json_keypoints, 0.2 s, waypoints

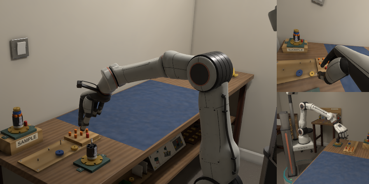R 493 -462 125, 26 6 -96, 29 -96 2, 7, tips 22 46 176, 22 87 178, 9 62 105, -14 57 94, -30 56 84. Base. Camera 380 789 703, -9 -94 -33, -100 8 3
{"arm": {"points": [461.3, -469.3, 240.1, 489.0, -449.3, 124.3, 497.1, -475.5, 124.9], "thumb": [21.6, 45.6, 176.3], "index": [22.2, 87.2, 177.8], "middle": [8.7, 61.6, 105.4], "ring": [-13.9, 57.1, 94.4], "little": [-30.1, 55.7, 84.4]}, "base": [0.0, 0.0, 0.000]}

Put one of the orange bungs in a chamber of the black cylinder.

{"arm": {"points": [491.4, -491.8, 232.9, 503.2, -478.7, 113.4, 510.8, -505.4, 114.5], "thumb": [21.5, 45.7, 176.3], "index": [22.0, 87.4, 177.9], "middle": [8.6, 61.5, 105.3], "ring": [-14.0, 56.8, 94.2], "little": [-29.6, 55.6, 84.0]}}
